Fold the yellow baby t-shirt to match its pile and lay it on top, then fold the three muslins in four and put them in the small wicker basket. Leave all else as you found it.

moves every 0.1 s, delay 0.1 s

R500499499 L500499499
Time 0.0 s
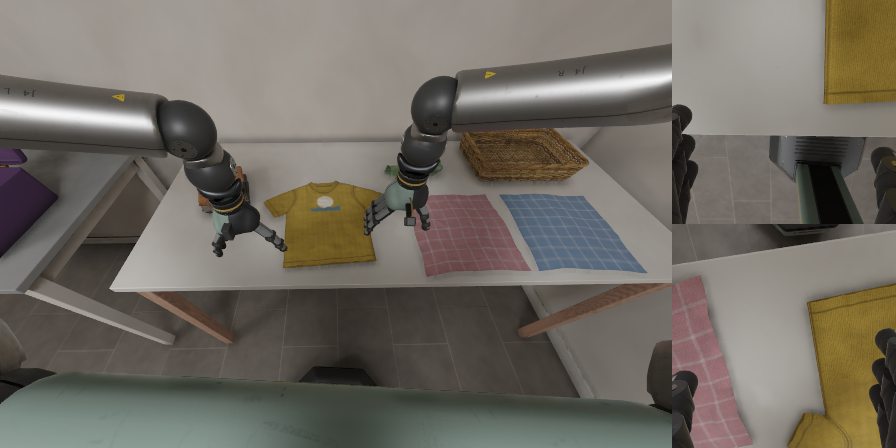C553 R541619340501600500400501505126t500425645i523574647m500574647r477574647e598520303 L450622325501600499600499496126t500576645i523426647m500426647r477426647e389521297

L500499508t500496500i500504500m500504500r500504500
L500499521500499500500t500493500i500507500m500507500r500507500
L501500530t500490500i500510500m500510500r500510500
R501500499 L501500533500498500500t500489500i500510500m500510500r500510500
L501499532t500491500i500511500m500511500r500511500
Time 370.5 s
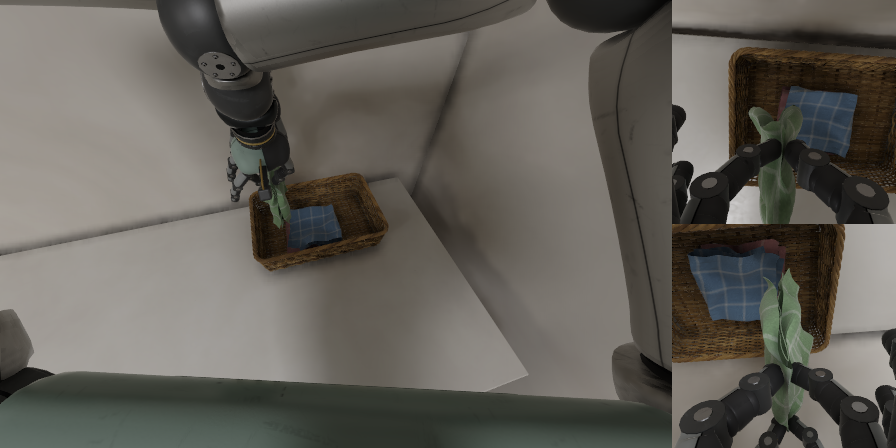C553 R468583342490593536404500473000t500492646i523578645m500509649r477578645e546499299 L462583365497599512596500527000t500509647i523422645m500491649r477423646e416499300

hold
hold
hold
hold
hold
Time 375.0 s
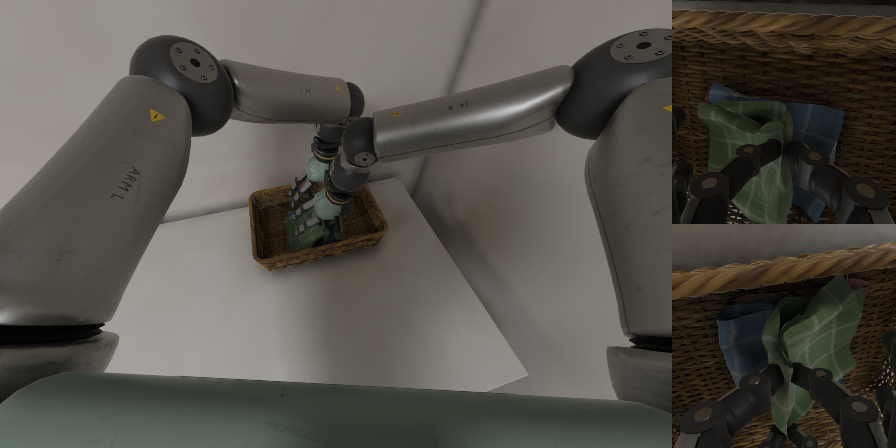C553 R495630350475594522405481474000t500492646i523578645m500509649r477578645e575527313 L488630373481598497595519526000t500509646i523422645m500491649r477423646e458530319

R510511502500500503500 L510511501500500503500
R510511501499500503500e509509500 L509512501500500503500
R508510501 L508510501499500502500
R505506501500500501500 L505506500500500501500
hold
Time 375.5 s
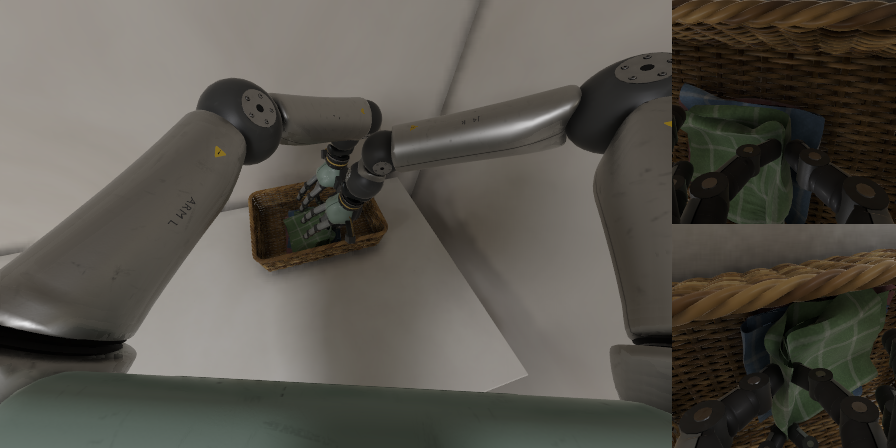C553 R499636351470593520406476474000t500492646i523578645m500509649r477578645e582532313 L493636374477597495594524526000t500509646i523422645m500491649r477423646e471539317

hold
L498498498500500500500
hold
hold
hold
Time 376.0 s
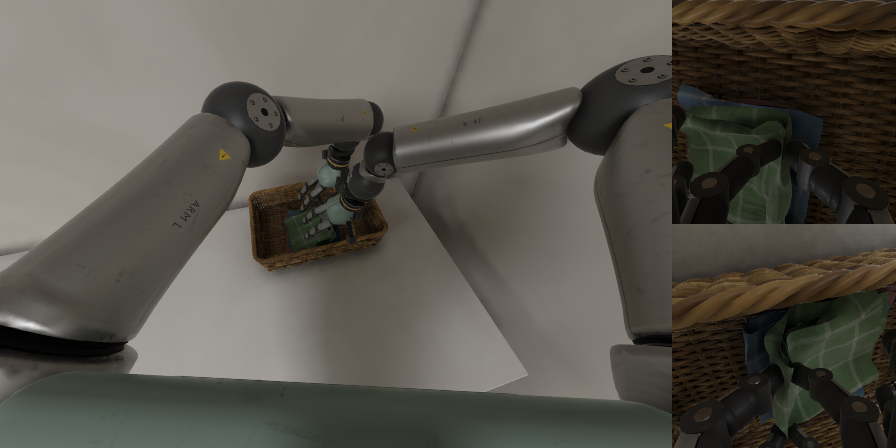C553 R500636351470593521406476474000t500492646i523578645m500509649r477578645e582532313 L493636375476597495594524526000t500509646i523422645m500491649r477423646e473540317

hold
R499499499
L498500497
R499499499
hold
L499499499
hold
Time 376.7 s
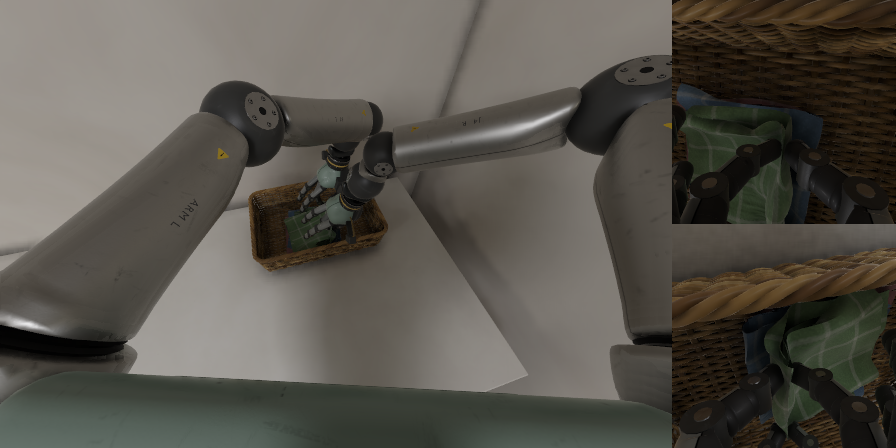C553 R499636351470593521406476474000t500492646i523578645m500509649r477578645e582532313 L493636374476597495594524526000t500509646i523422645m500491649r477423646e472540317

R500500500 L500500499500500499500
R501502501501500498500 L500502500499500498500
R502504502501500497500 L501504501499500497500
R502505503502500497500 L501505502500499496500
R502504503502500496500t500511494i500502499m500479489r500502499 L501504502500499496500t500488494i500498499m500519490r500497498
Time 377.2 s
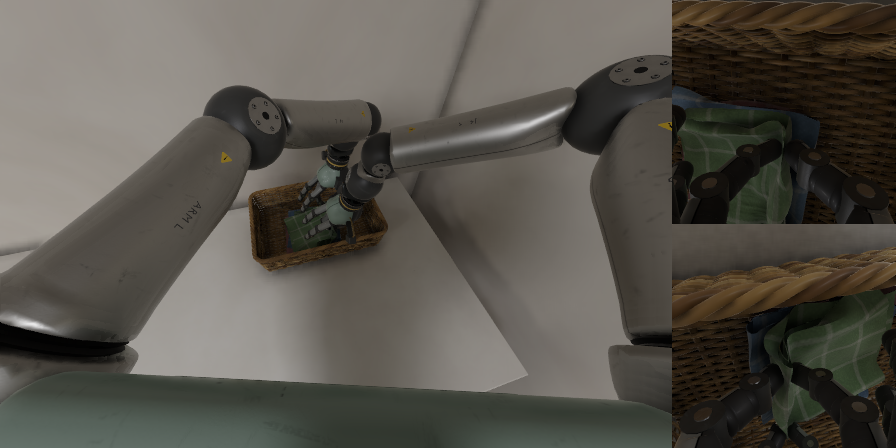C553 R500637352472594521406478474000t500492646i523578645m500509649r477578645e581532313 L494637375479598494594522526000t500509646i523422645m500491649r477423646e472541317

R502501501501500496500t500501497i500512493m500492494r500511494 L502501500500500495500t500499497i500488494m500507495r500488493
R502499500501500496500t500489499i500514492m500507497r500516491 L502499499501500495500t500510498i500486492m500492497r500483490
R503499499502500495500t500485499i500521486m500513498r500519488 L502498499502500495500t500514499i500483489m500487498r500481489
R503499500502500495500t500484500m500515499r500516489 L502499499502500496500t500515499i500487491m500484499r500485489
R503499500501500495500t500490500i500511491m500509500r500511492 L502499499501500496500t500509500i500489492m500490501
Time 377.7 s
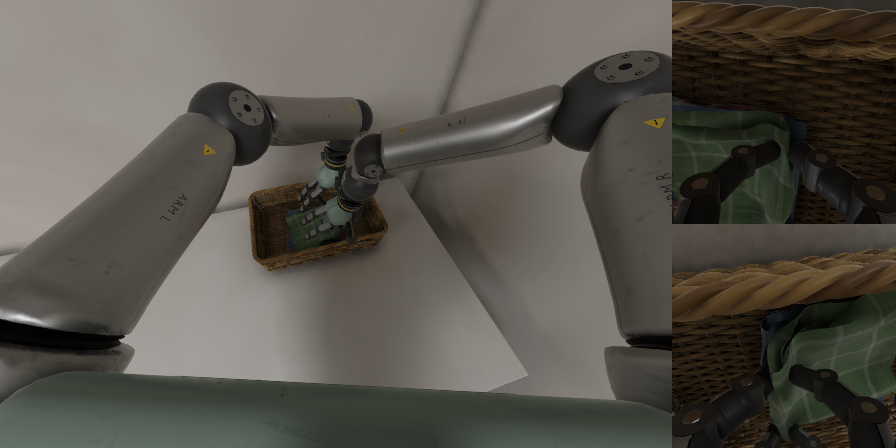C553 R502638353479595524405486473011t500485645i523591638m500513646r477592637e577531314 L496638376487599495595514526010t500515645i523409638m500487646r477407637e466540319

R503499500501500496500t500496500i500505496 L503499499501500495500i500493494m500496500r500495495
R503499500501500496500 L502499500501500495500r500497498
R505499500501500496500 L504499500501500496500
R507500501501500497500 L508500500501500497500
R510500502501500498500 L510500500501500498500
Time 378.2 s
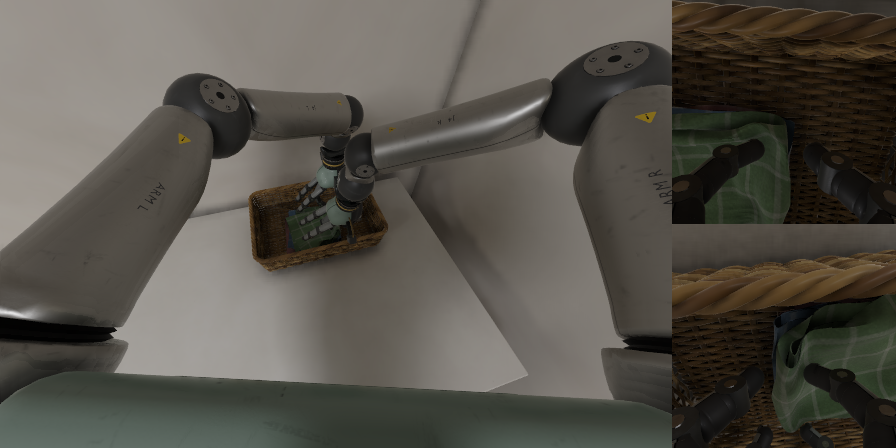C553 R504638354487596526404494473029t500476645i523603629m500522646r477603629e574529314 L498638377495600498596506527028t500524645i523398630m500478646r477397628e461539320

R511500502501500498500 L511500501
R510499502 L510500502501500498500e511512498
R510499502500501498500 L509500501
R510500502500501498500 L508499501500500498500
R509500502501500498500 L510499501500500498500
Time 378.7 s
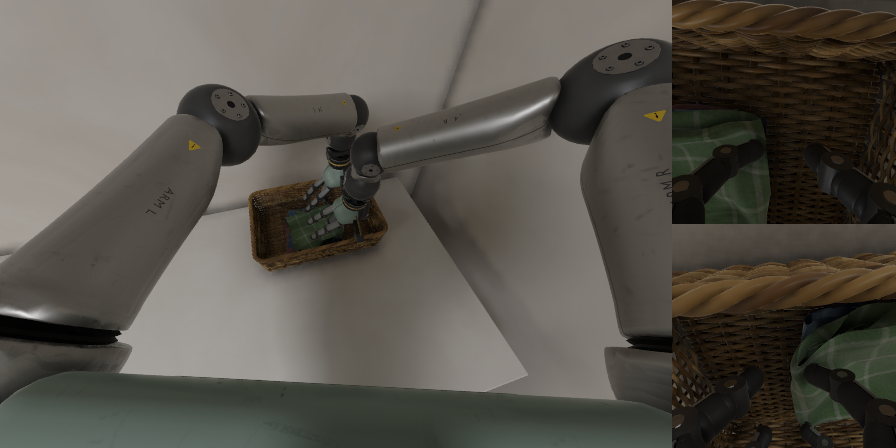C553 R510638355491596527404498473029t500476645i523603629m500522646r477603629e575529314 L503639379498600499596502527028t500524645i523398629m500478646r477397629e464542320

R507495501e501494498 L507495500501500498500
R503487499501500498500 L502487499501500498500
R499482498501500497500 L497481498501500498500
R496480498 L497480497501500498500
R497480498500500498500 L497480498501500497500
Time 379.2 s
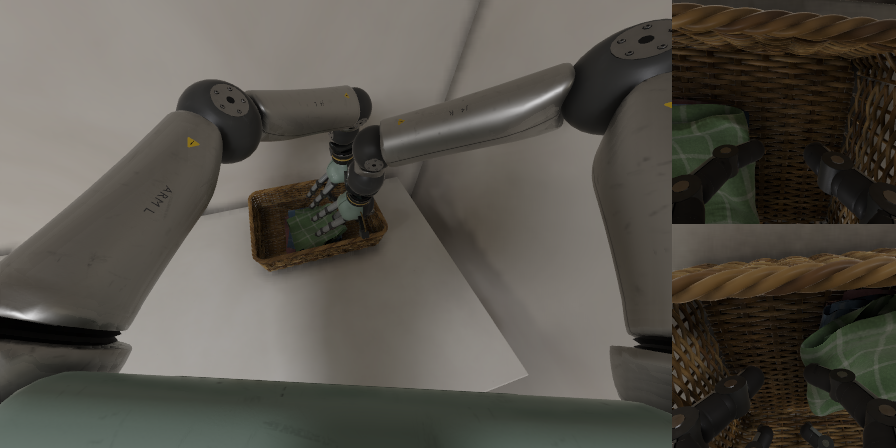C553 R513634356494596528404502473029t500476645i523603629m500522646r477603629e575525312 L506634379502600500596498527028t500524645i523398629m500478646r477397629e463539319

R499480499500500497500 L498480498
R497479496501500497500t500497500m500503500 L496478496501500498500t500503500m500497500
R493475492503500498500 L493476492502500498500
R491474489504500499500 L490473489504500498500
R490473489504500499500t500499500e492481493 L490472488504500499500
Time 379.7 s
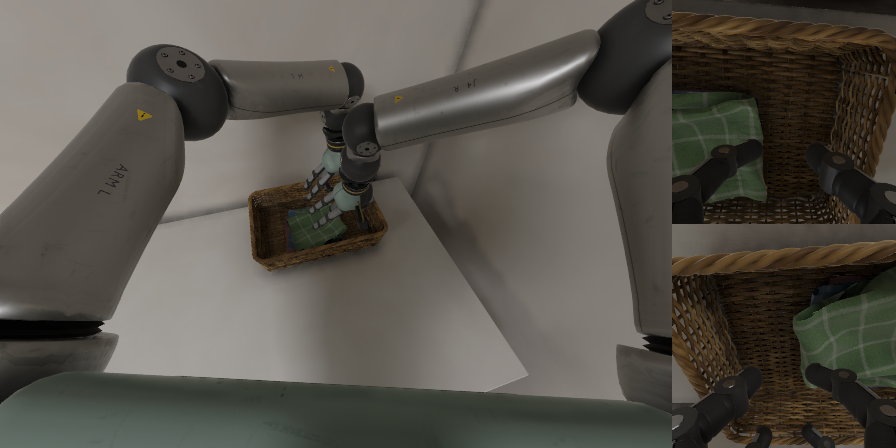C553 R511623354498595530404506473032t500474645i523603629m500524646r477603629e573517310 L504623378506600502596494527032t500526645i523398629m500476646r477397629e454531319

R491473489504499498500 L490473488504499499500
R492473489504499498500 L491473489504499499500
R493480491503500499500 L493479491503500499500
R497490495 L497490495
hold
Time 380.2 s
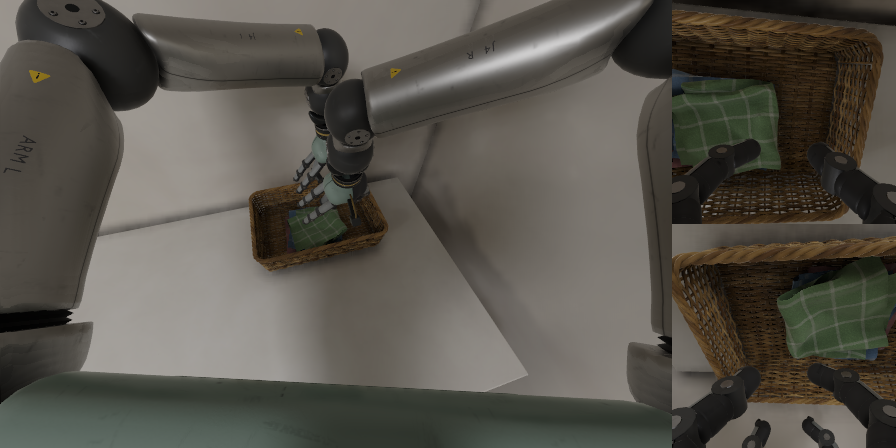C553 R506609350500593537404510473034t500473645i523603629m500525646r477603629e570508306 L500609373508599510596490527034t500527645i523398629m500475646r477397629e440521317

hold
hold
hold
R499499498
L501499499
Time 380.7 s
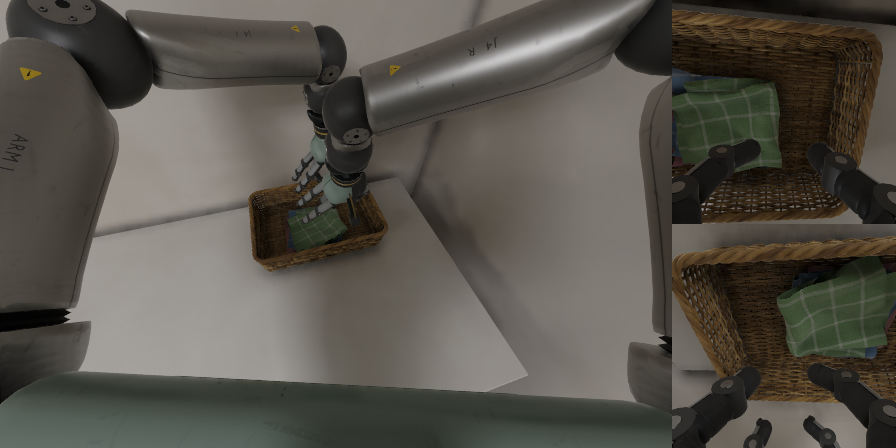C553 R506609350500593537404510473034t500473645i523603629m500525646r477603629e570508306 L500609373508599510596490527034t500527645i523398629m500475646r477397629e439520317

hold
hold
hold
R500499498
R501498497t500498500m500502500 L498499498500499500500t500499500m500501500
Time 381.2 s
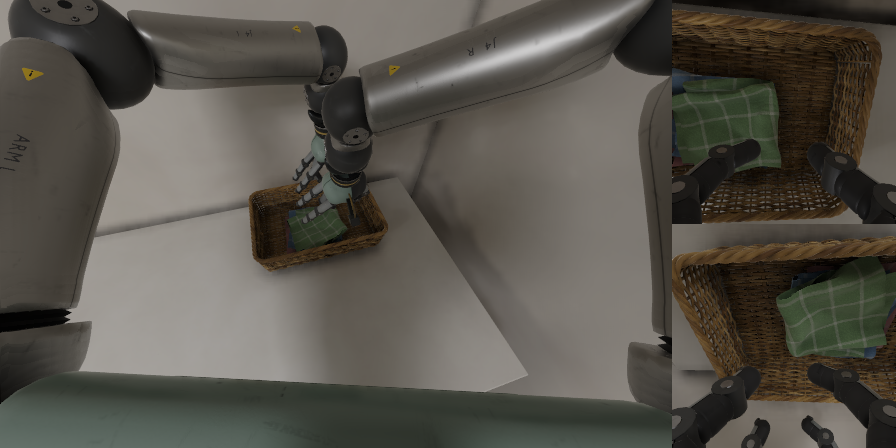C553 R506609350500593537404510473034t500473645i523603629m500525646r477603629e570508306 L500609373508599510596490527034t500527645i523398629m500475646r477397629e440520317

R505494491499499500500t500494500m500506500 L493499496499494501500t500497500i500500501m500503500
R509491485499498500500t500492500m500508500 L487500494498488502500t500494498i500502502m500509498r500502502
R510489482499498501500 L484501492497486503500t500499500i500500501m500500501r500500499
R510488482498498501500 L484502492497485503500m500498501e499499499
R511489482498498500500 L484502493497485503500t500502501i500499499e500496498
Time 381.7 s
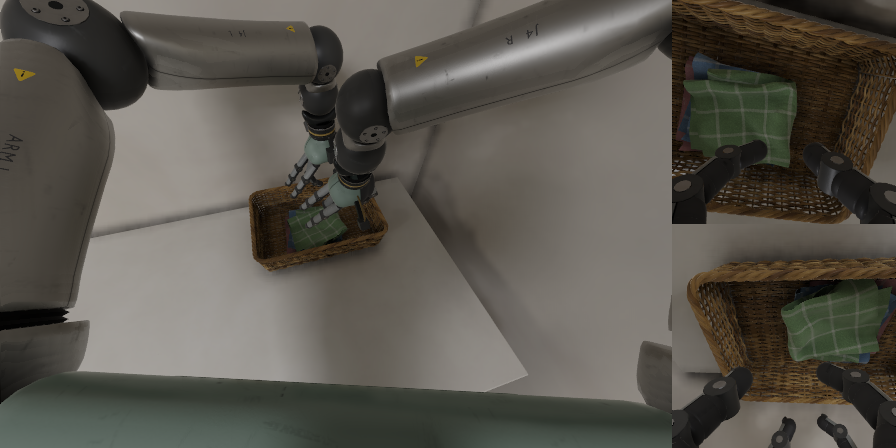C553 R510605343498593536405509471048t500467645i523603629m500532646r477603629e575505304 L494609371503600507590494543027t500524644i523398629m500479646r477399631e438521317

R511489482498498500500 L483501493497485503500r500496496e499496498
R510489482498498501500 L483501493498486502500i500498498r500496496e499496499
R510489482498498501500 L484502493498486503500t500501500e499495498
R510489482498498500500 L484501493497485503500e500498499
R510488482498498500500 L484502493497485503500t500499500m500501500e498502500
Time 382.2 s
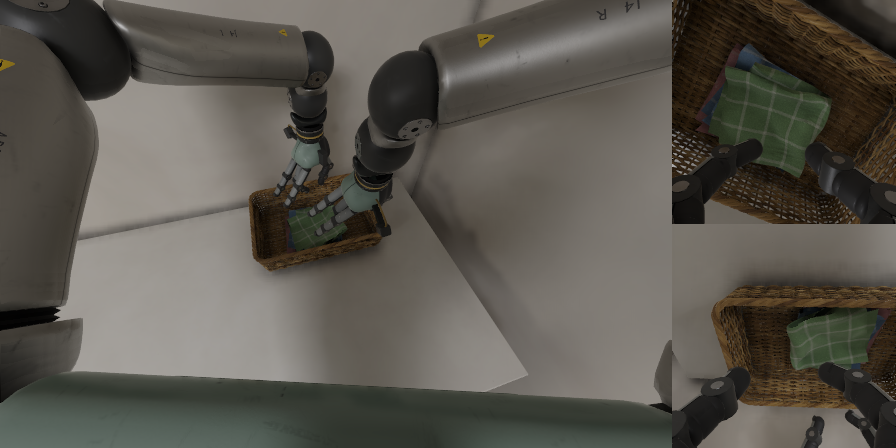C553 R515599334495595532406507466050t500466645i523603629m500533646r477603629e584502299 L485611367497600502575501566031t500525645i523399631m500476647r477401632e436518316

R510489482498498501500 L486505492497485501500t500499500e497501500
R510490483498498501500 L488507490497484501500e497501500
R506494489 L489508490497483501500e496504501
R502497496 L489509490496483500500
L488509490496483500500
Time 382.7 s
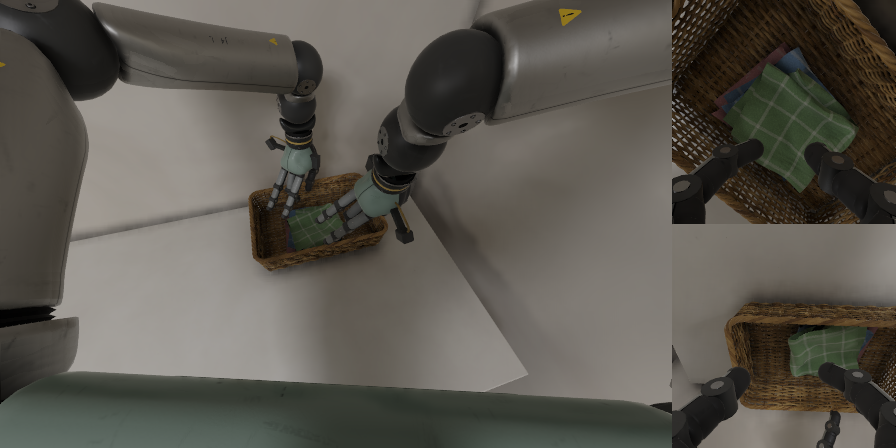C553 R520595327493595529407505463050t500465645i523603629m500533646r477603629e592499294 L478614363495600495551507586030t500525645i523399631m500477647r477401632e432517316

L488509491497483500500
L490508491497484501500e493505501
L490508490497484501500e495501500
L490508489497483500500e492504500
L489509490497483500500
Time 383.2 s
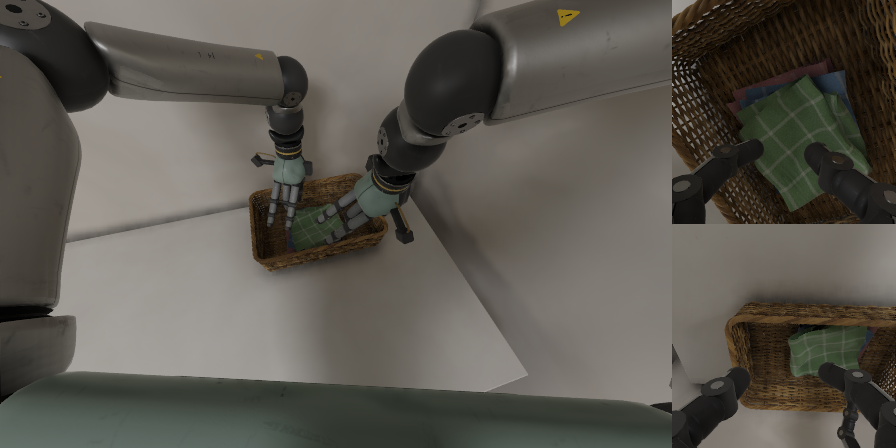C553 R520595327493595529407505464050t500465645i523603629m500533646r477603629e592499293 L472619358497599487521513597030t500524645i523399631m500477647r477401632e427521316

L493512493497488500500
L497515495498492500500
L499516496498494500500
L499515497498494500500
L499516497499494500500
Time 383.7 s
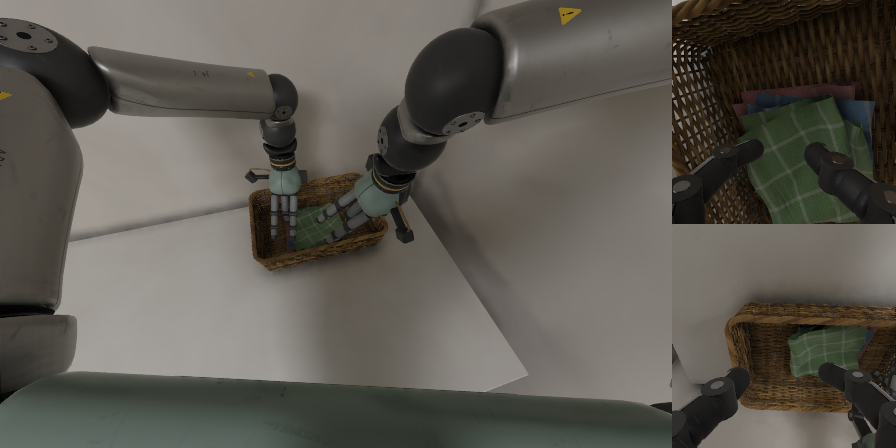C553 R520595327494595529407505464050t500465645i523603629m500533646r477603629e592499293 L470627355500598482502518598030t500524645i523399631m500477647r477401632e423526317

L499515496499495500500
L499509497499497500500
hold
hold
hold
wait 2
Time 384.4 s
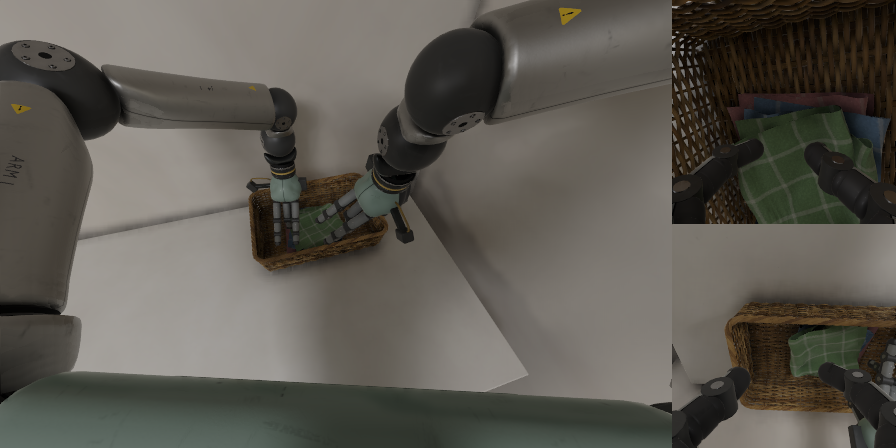C553 R520595327494595529407505464050t500465645i523603629m500533646r477603629e592499293 L469632354501598480496520598030t500524645i523399631m500477647r477401632e422530318

hold
L500499500
hold
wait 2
L500508499
L500517500
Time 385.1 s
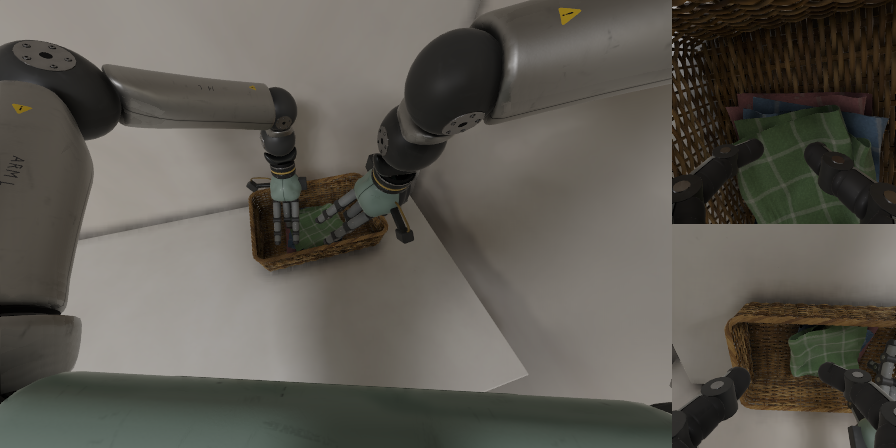C553 R520595327494595529407505464050t500465645i523603629m500533646r477603629e592499293 L470632355501598481496519598030t500524645i523399631m500477647r477401632e422530318

L500521501
L501518502
L500513500
L500507500
L500505499
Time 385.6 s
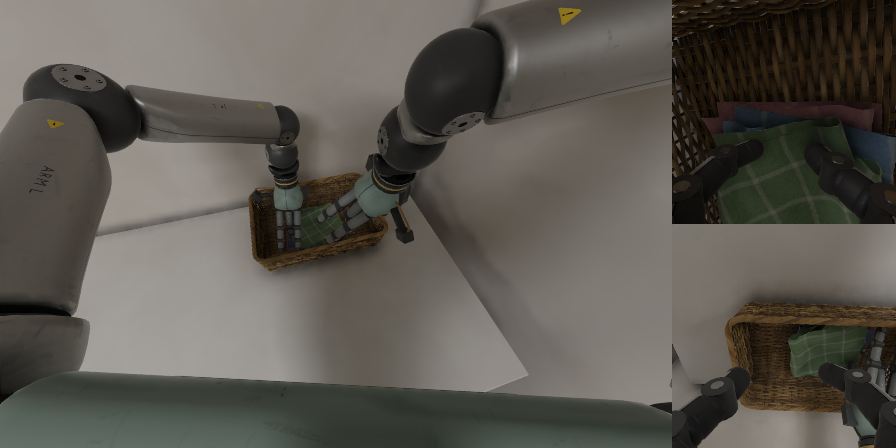C553 R520595327494595529407505464050t500465645i523603629m500533646r477603629e592499293 L470642355501598480496520598030t500524645i523399631m500477647r477401632e424536319

L500504499
L500502502
L501500505
L501499505
L501499505
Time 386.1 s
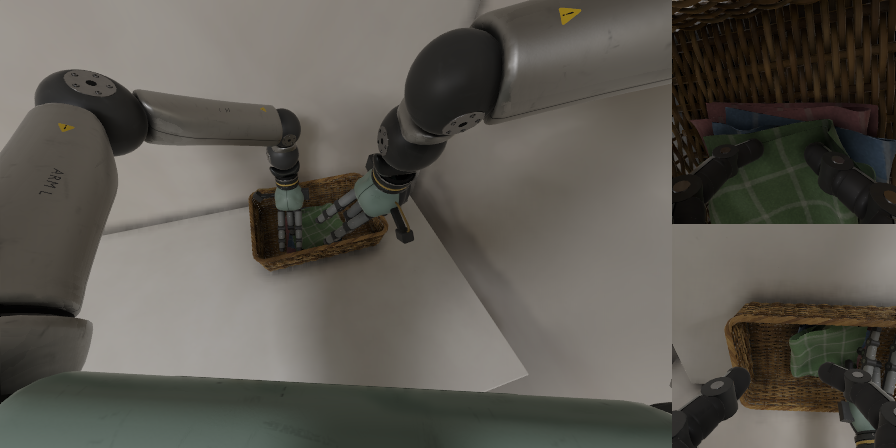C553 R520595327494595529407505464050t500465645i523603629m500533646r477603629e592499293 L470643357501598481496520598030t500524645i523399631m500477647r477401632e425538320

L501499505
L500499505
L500499503
hold
hold
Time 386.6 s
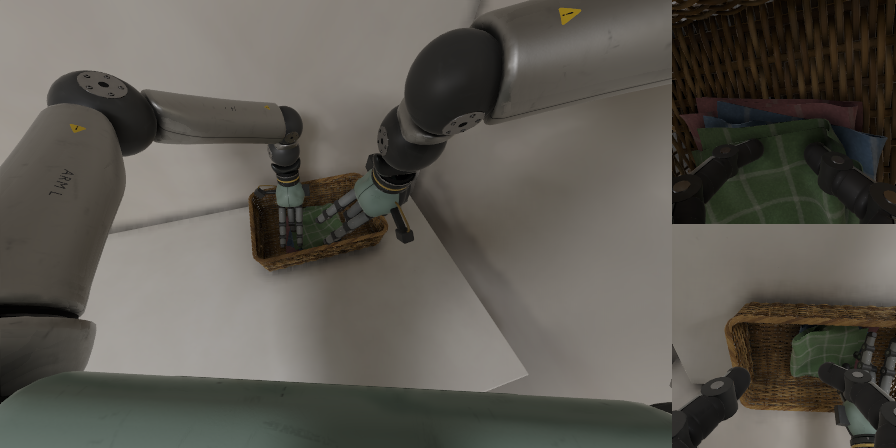C553 R520595327494595529407505464050t500465645i523603629m500533646r477603629e592499293 L470643360501598480496520598029t500524645i523399631m500477647r477401632e428538321

hold
L500498499
L500497500
L501497503
L502498504
L502498505
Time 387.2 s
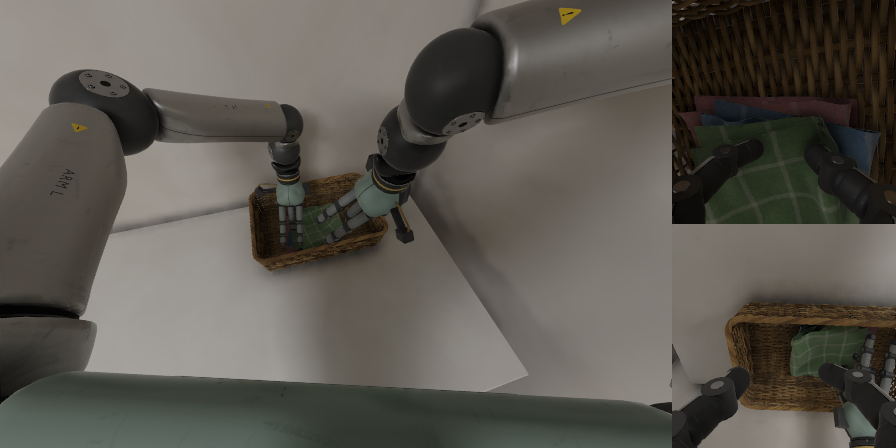C553 R520595327494595529407505464050t500465645i523603629m500533646r477603629e592499293 L470643361501598481496519598029t500524645i523399631m500477647r477401632e429538321

L502499505
L503499505
L503498504
L500491501
L498484498t500502500m500498500
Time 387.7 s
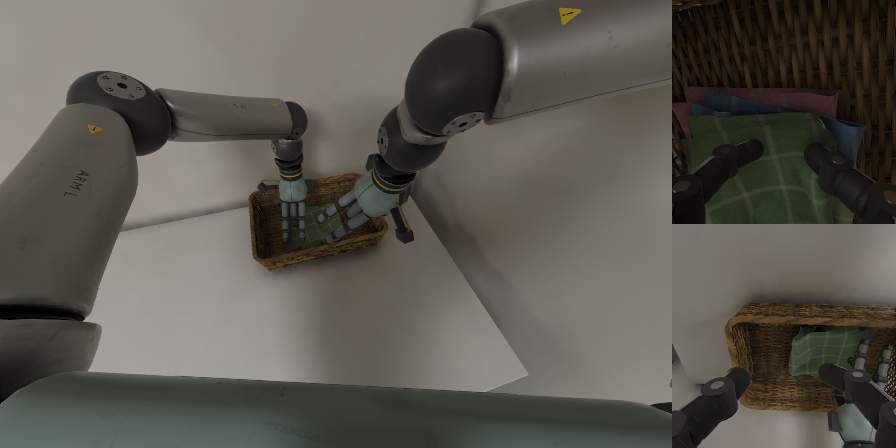C553 R520595327494595529407505464050t500466645i523603629m500533646r477603629e592499293 L472642364501598480496520598029t500524645i523399631m500477647r477401632e432539321

L498479493t500503500m500497500
L498476489t500503500
L497476487
L497478488e492484495
L499487492
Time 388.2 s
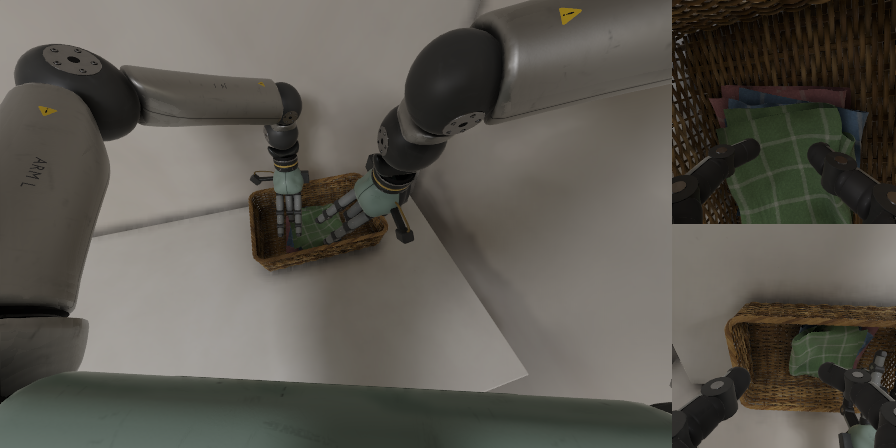C553 R520595327494595529407505464050t500465645i523603629m500533646r477603629e592499293 L470631360501598481496519598035t500527645i523399631m500474647r477401632e427532319

R500500499 L500495496
hold
hold
R500498498t500498500m500502500 L498488496502501501500t500502500m500498500
R500497497t500494500m500505500 L497476493504502502500t500505500m500495500
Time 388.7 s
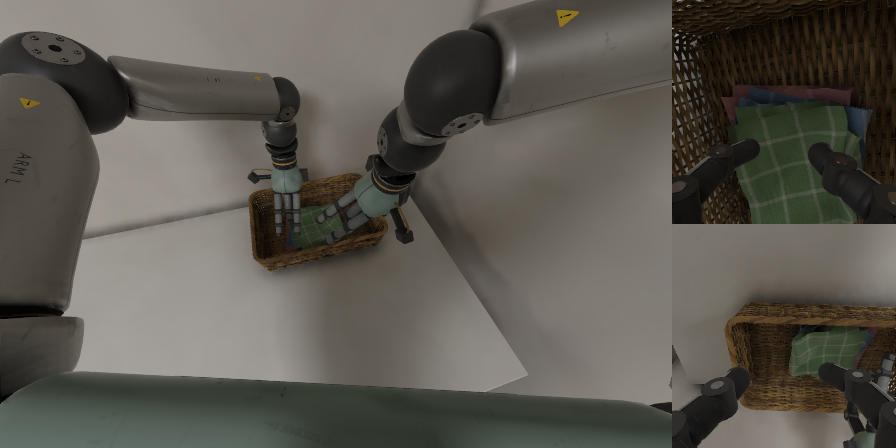C553 R520595327494595529407505464050t500465645i523603629m500533646r477603629e592499293 L470628358501598481496519598035t500527645i523399631m500474647r477401632e426529318

R500496496t500491500m500509500 L497471491505503502500t500507500m500493500
R501496496499499500500t500489500m500511500 L496473491505503501500
R501497497t500488500m500512500 L496473492505503501500e494477489
R500498498t500487500m500512500 L495474491504504502500t500501500m500499500e497474488
R500497498500500499500t500487500m500512500 L491479485503504501500t500504500m500497500e488480487
